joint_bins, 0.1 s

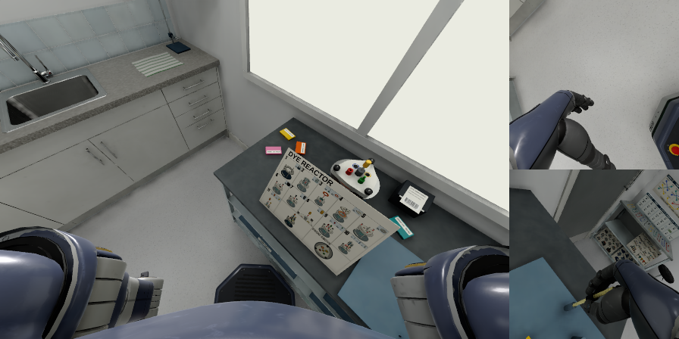R joints 90 58 66 44 -39 -47 -21, -141 -791 939, 0 0 -100, -42 -91 0, 6, tips 16 37 124, 24 57 125, 6 57 125, -10 40 63, -21 40 57. L joints 96 17 0 23 -7 -35 -33, 28 467 595, -38 -44 -81, -38 -73 57, 96, tips 15 12 123, 21 -106 124, 4 -106 125, -13 -107 122, -28 -104 102. Torso joints 720. Base. Camera 102 1 1570, 57 2 -82, 4 -100 0

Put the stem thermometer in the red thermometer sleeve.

126 131 129 133 126 123 127 0 128 128 128 128 128 128 128 128 128 128 128 128 128 128 127 128 128 128 128 128 128 128 255 128 128 128 128 128 128 128 128 128 128 128 128 128 128 128 128 128 128 128
